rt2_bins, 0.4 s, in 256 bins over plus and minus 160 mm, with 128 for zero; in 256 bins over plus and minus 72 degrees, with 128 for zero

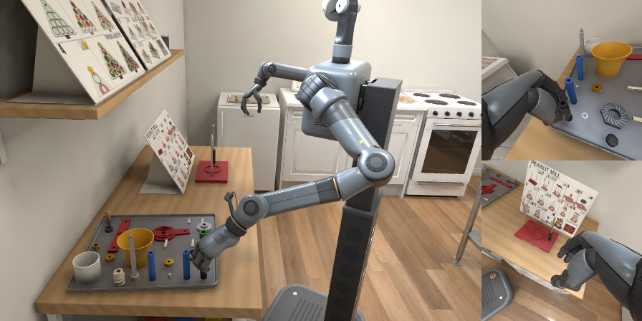R 514 -255 272, -32 13 -94, 83 51 -21, 40, tips 17 18 124, 26 75 125, 6 75 124, -15 75 121. L 215 607 73, 36 -10 -93, -28 -96 -1, 14, tips 17 -31 124, 25 -63 125, 6 -60 125, -13 -56 121. Base. Camera -257 1271 739, 44 -81 -40, -87 -49 3

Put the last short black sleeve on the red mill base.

0 128 128 128 128 128 128 149 128 128 128 128 128 128 128 128 128 128 128 128 128 127 134 128 128 128 255 129 120 125 127 133 126 128 132 127 128 128 128 128 128 128
